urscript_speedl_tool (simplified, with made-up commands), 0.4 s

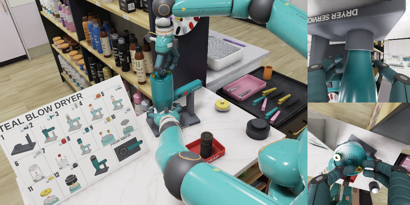R 9 489 828, -1 100 1, 55 0 84, 15, tips 0 -16 130, 12 15 130, -12 16 130. L -10 651 814, -9 34 94, -100 0 -9, 74, tips 0 46 145, 12 -45 147, -12 -45 147. Base. Camera 735, -5 60 80, 100 8 0

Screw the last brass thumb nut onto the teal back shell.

right: speedl(in_tool([-0.004, -0.010, 0.000, 0.01, 0.00, -1.96]), a=5)
right: rq_move(226)
right: set_thumb([0.000, 0.000, 0.000])
right: set_index([0.000, 0.000, 0.000])
right: set_middle([0.000, 0.000, 0.000])
left: speedl(in_tool([0.000, 0.000, 0.000, 0.00, 0.00, 0.00]), a=5)
left: rq_move(104)
left: set_thumb([0.000, 0.000, 0.000])
left: set_index([0.000, 0.000, 0.000])
left: set_middle([0.000, 0.000, 0.000])
set_base([0.000, 0.000, 0.000])
